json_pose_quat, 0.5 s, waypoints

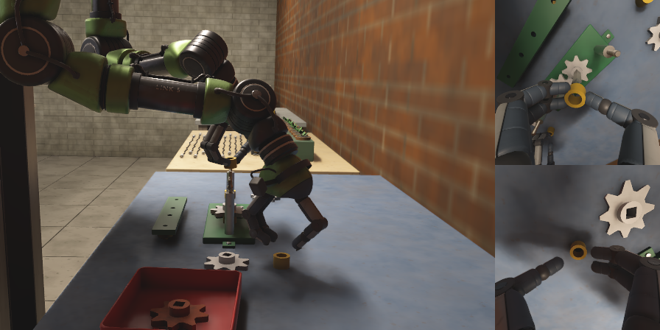R 470 -226 36, -1 0 -100, -82 57 1, 36, tips 0 -27 129, 12 26 130, -12 26 131. L 380 28 123, 0 0 -100, 80 60 0, 17, tips 0 16 128, 12 -18 130, -12 -19 130. Base. Camera 388 -1014 320, 3 98 -18, 100 -2 2
{"right": {"position": [0.470, -0.226, 0.036], "rotation": [0.002, 0.463, -0.887, -0.002], "gripper": 0.036, "thumb": [0.000, -0.027, 0.129], "index": [0.012, 0.026, 0.130], "middle": [-0.012, 0.026, 0.131]}, "left": {"position": [0.380, 0.028, 0.123], "rotation": [0.002, -0.445, -0.895, -0.001], "gripper": 0.017, "thumb": [0.000, 0.016, 0.128], "index": [0.012, -0.018, 0.130], "middle": [-0.012, -0.019, 0.130]}, "base": [0.000, 0.000, 0.000]}

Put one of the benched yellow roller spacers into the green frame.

{"right": {"position": [0.470, -0.226, 0.010], "rotation": [0.001, 0.462, -0.887, 0.002], "middle": [-0.012, 0.026, 0.130]}, "left": {"position": [0.380, 0.029, 0.099], "rotation": [-0.002, -0.446, -0.895, 0.000], "gripper": 0.002, "thumb": [0.000, 0.010, 0.125], "index": [0.012, -0.009, 0.125], "middle": [-0.012, -0.011, 0.126]}}
